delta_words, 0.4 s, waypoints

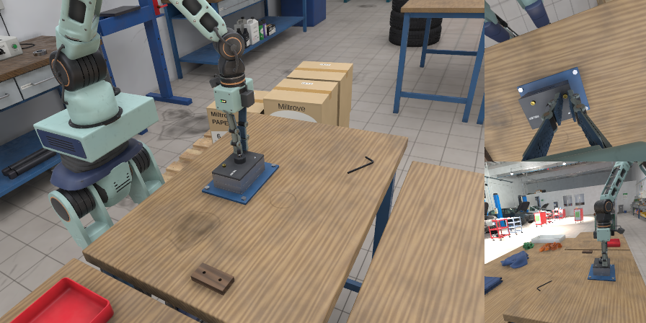R -60 513 910, -1 100 0, 57 0 82, 15. Base. Camera 1477, -6 53 85, 99 11 0

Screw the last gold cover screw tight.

R away 1 cw 30 close 15 B500500500
